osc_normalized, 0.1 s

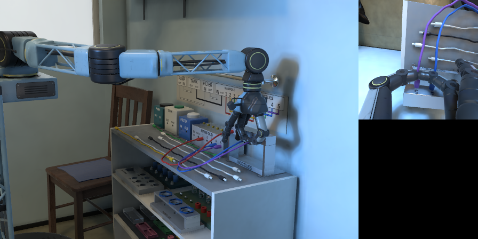R 653 -672 120, 0 -1 -100, -1 100 -1, 0, tips 0 -11 158, 30 98 175, 0 6 160, -30 98 175. Camera -267 -1702 491, 52 83 -21, 85 -53 0

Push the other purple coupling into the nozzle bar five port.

[0.000, 0.000, 0.000, 0.000, 0.000, 0.000, 1.00, 0.000, -0.031, 0.028, 0.000, 0.012, -0.007, 0.000, 0.047, 0.050, 0.000, 0.013, -0.004]
